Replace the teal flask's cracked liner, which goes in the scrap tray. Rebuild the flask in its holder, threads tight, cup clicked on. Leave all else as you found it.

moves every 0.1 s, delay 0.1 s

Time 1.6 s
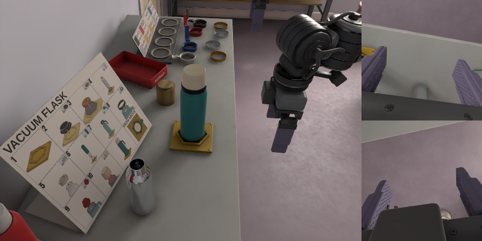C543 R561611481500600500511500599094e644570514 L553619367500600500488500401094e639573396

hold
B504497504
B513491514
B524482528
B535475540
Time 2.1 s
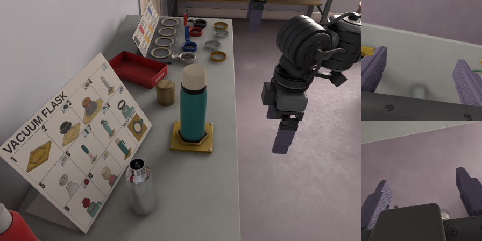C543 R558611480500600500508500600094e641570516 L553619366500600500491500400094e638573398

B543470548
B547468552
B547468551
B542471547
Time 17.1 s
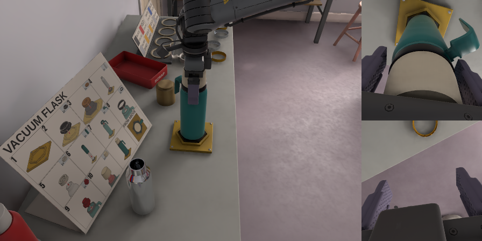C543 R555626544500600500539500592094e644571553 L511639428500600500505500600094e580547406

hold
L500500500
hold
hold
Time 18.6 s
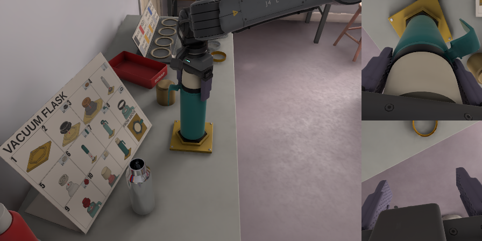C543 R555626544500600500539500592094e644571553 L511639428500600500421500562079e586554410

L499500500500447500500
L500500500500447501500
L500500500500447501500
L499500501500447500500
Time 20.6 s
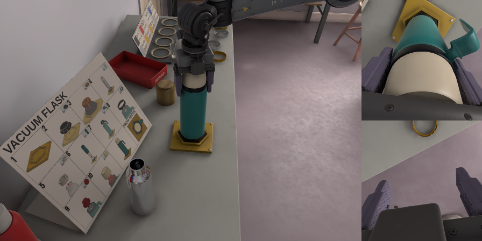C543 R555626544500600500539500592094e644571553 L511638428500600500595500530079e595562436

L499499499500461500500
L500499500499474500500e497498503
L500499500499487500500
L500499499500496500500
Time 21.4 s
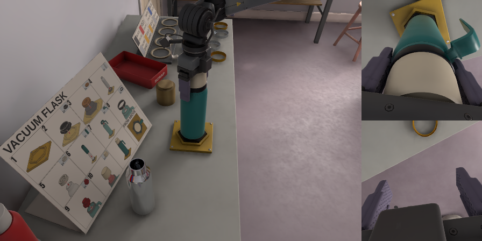C543 R555626544500600500539500592094e644571553 L511638428500600500558500581079e591559440

L499479500500502500500
L500471500500503500500
L499460499500505500500
L499452499500507500500e499503465
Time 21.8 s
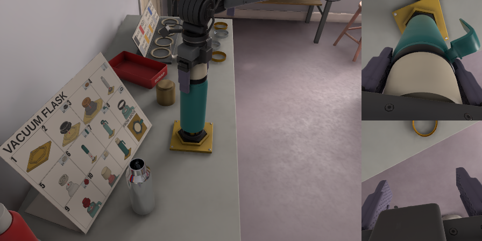C543 R555626544500600500539500592094e644571553 L511629428500600500560500580079e592560437

L499448500500507500500e497500456
L500448500500507500500e496496457
L500451500501507499500e498496465
L500454500501506499500e502499479
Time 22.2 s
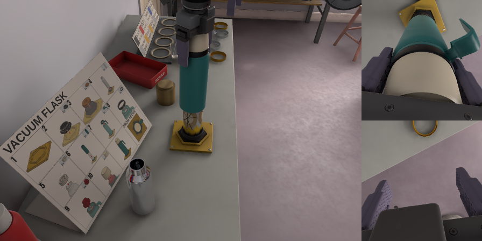C543 R555626543500600500539500592094e644571553 L511607428499600499568501573079e591560420

L500464500500505500500e507504495
L500475500500504500500e509507507
L500488499e506505508
L500495499
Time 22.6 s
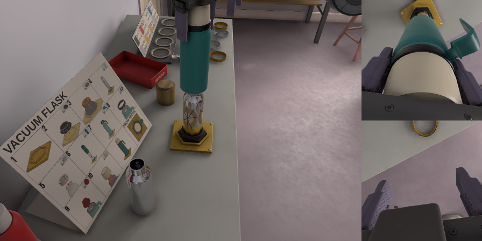C543 R555626544500600500539500592094e644571553 L511591429500600500574500567079e594561416

hold
hold
hold
B502502505
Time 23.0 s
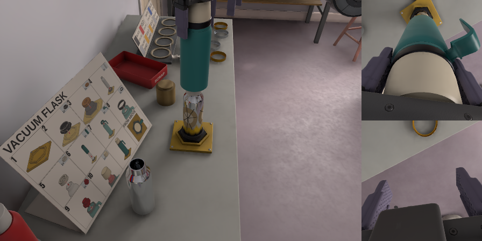C543 R555626544500600500539500592094e644571553 L511590428500600500574500567079e594561417

B506504515
B511507528
B516510539
L499499499 B521513549
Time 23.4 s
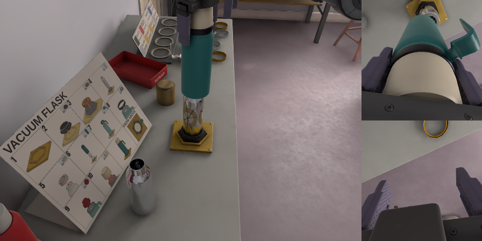C543 R548626536500600500533500594094e639571551 L512590418500600500570500571079e595561413

B524516557
B527518565
B528519570
B529520573
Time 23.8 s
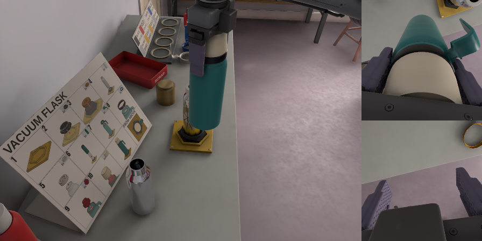C543 R532626508500600500515500599094e619571542 L518590386500600500556500583079e600561398

B530521575
B530521575
B530520572
B528518568
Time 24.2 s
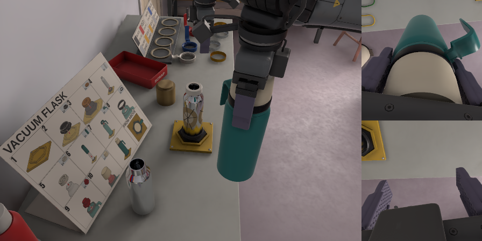C543 R519626471500600500492500600094e596571524 L534590349500600500535500594079e611561379

B525516562
B522515555
B519513546
B515509536
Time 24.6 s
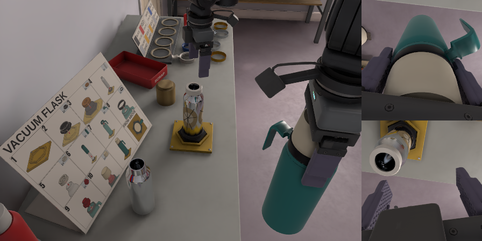C543 R515626440500600500474500597094e580571505 L552590322500600500517500599079e623561366

B510506525
B505503513
hold
hold
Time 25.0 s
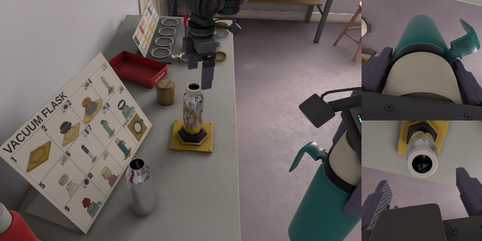C543 R515626429500600500468500595094e575571496 L560590314500600500511500599079e629561361

hold
hold
hold
hold
R497509499500500500486
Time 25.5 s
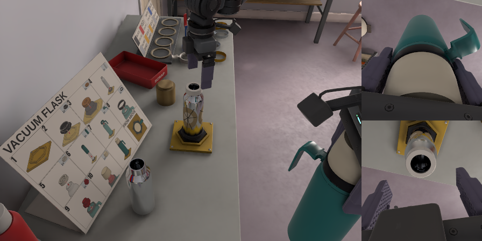C543 R515626429500600500468500595094e575571496 L559590314500600500511500599079e629561361

R494519498
R492529497
R492536497500501500500
R495538498
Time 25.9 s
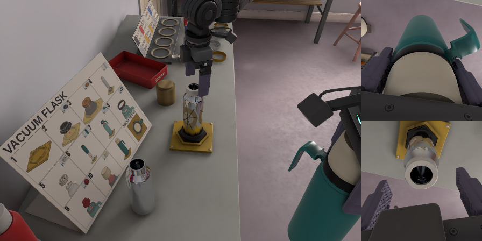C543 R513634429500600500468500595088e576572492 L559590314500600500511500599079e629561361

R498536499
R500528500
R500518500
R499508500
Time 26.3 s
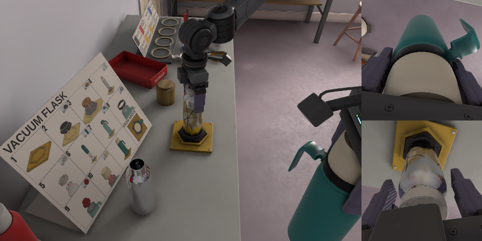C543 R512649428500600500469500595080e577573486 L560590314500600500511500599079e629561361

R500502500
hold
R500500500500500500478
hold
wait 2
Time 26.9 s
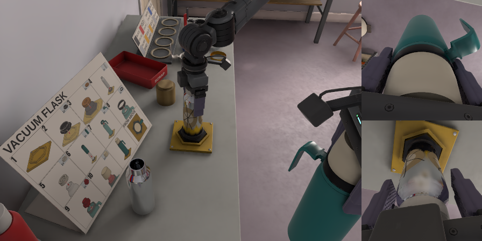C543 R511652428500600500469500595080e577573485 L559590314500600500511500599079e629561361

hold
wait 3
R500500500500500500495
hold
hold
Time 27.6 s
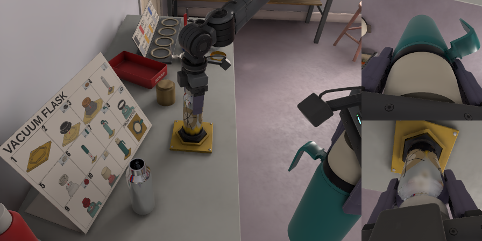C543 R511652428500600500469500595062e577573485 L559590314500600500511500599079e629561361

R500492500
R500481500
R499469499
R498461501
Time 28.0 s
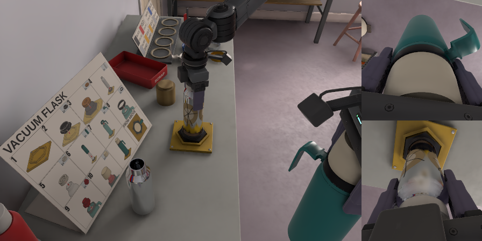C543 R512646428500600500469500595062e577573487 L560590314500600500511500599079e629561361

R495459510500504500500
R489464520500509500500
R482480532500514499500
R477495541500518499500
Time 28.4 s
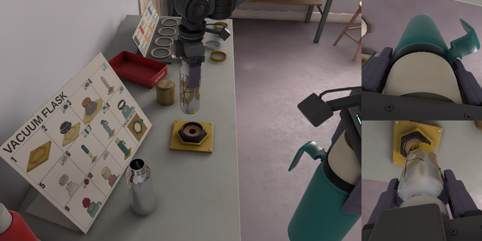C543 R508630435500600499478500597062e577572492 L559590314500600500511500599079e629561361

R476500545501520500500
R475501546501520501500
R474501546500520501500
R475501545500520500500
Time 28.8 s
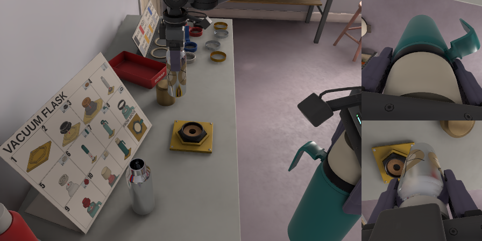C543 R497630455500600499508501600062e581572487 L559591314500600500511500599079e629561361

R474501545501520500500
R473501546501520500500
R474501546501520500500
R475501546501520500500
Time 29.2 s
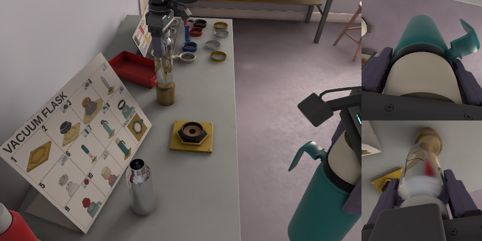C543 R486630475501600499538500592062e576574479 L560590314500600500511500599079e629561361

R475500546500520501500
R474500546500520501500
R475501545501519500500
R475500545501519500500
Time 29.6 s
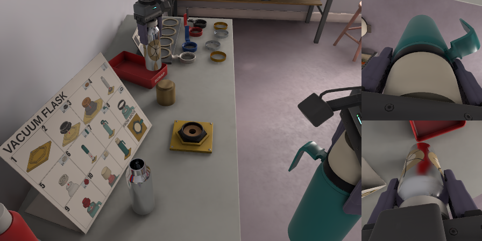C543 R475631495500600499565500576062e563575477 L560590314500600500511500599079e629561361

R476500543500519500500
R479500538500517500500
R484500528501512500500
R490500518501508500500
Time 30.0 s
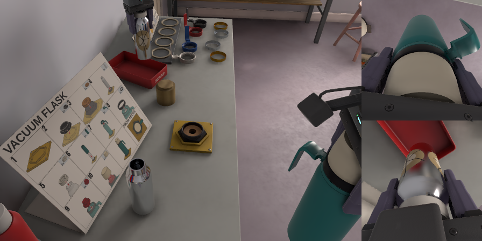C543 R465631513500600499583500556062e548574481 L559590314500600500511500599079e629561361

R496500509
hold
R500499499
hold
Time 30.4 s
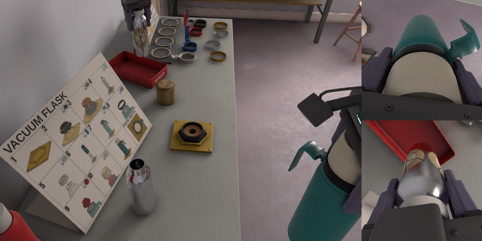C543 R463631517500600500585500552062e544573482 L560590314500600500511500599079e629561361

R500500500
R500504500e500505499 L500503500e500504500
R500512499e500512499 L500511500e500512500
R500519499e499518499 L500519500e500518500
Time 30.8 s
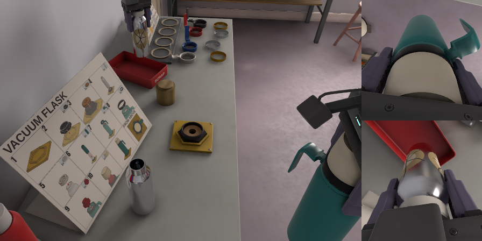C543 R463633517500600500585500552062e544574482 L559592314500600500511500599079e629562361

R500524500e499520498 L500523500e500521501
R499524500e499520498 L500524500e500521501
R500520500e500520499 L500520500e500520500
R500518500e500520500 L500518500e500519499
